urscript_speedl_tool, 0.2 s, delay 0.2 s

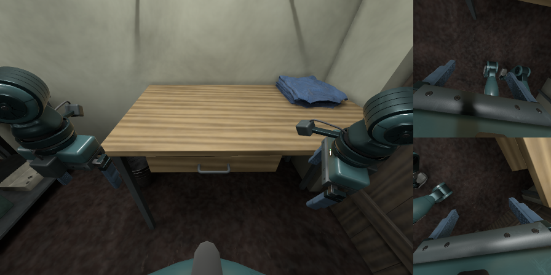R 257 309 229, 0 97 23, 41 -21 89, 110. L -262 293 217, -1 100 8, 100 1 -7, 110. Base. Head 0 38. Camera 1181, 0 62 79, 100 0 0

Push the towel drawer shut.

halt
